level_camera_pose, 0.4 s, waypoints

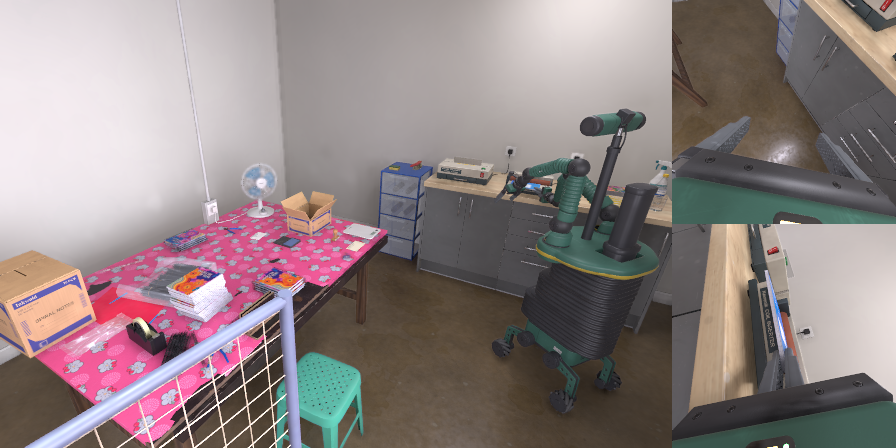R 1481 892 2579, -9 -1 100, 0 -100 0, 6. L 1065 823 2181, -17 82 55, 95 0 30, 110. Base. Camera 1865, 0 41 91, 100 0 0
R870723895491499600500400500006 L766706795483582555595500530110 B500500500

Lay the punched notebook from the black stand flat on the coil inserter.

R870723895491500600500400500026
